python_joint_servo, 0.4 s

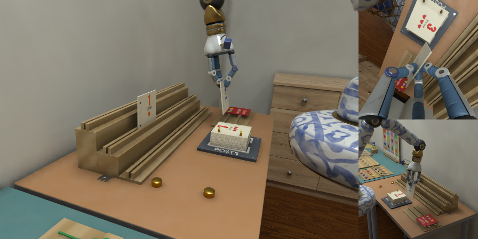R joints 24 26 14 105 -9 64 -6, 439 -100 163, -23 1 -97, 97 1 -23, 0, tips 0 -10 147, 6 4 146, -5 4 146. Torso joints 498. Base. Camera 277 701 301, 34 -89 -31, -93 -37 5
arm.servo_j([0.417, 0.452, 0.236, 1.826, -0.156, 1.110, -0.113])
arm.gripper.move(0.000)
arm.move_thumb(0.000, -0.010, 0.147)
arm.move_index(0.006, 0.004, 0.146)
arm.move_middle(-0.005, 0.004, 0.146)
torso.move(0.498)
base.move(0.000, 0.000, 0.000)

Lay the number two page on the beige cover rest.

arm.servo_j([0.512, 0.587, 0.155, 1.755, -0.229, 1.127, -0.241])
arm.move_thumb(0.000, -0.001, 0.142)
arm.move_index(-0.004, -0.002, 0.139)
arm.move_middle(0.007, -0.004, 0.138)
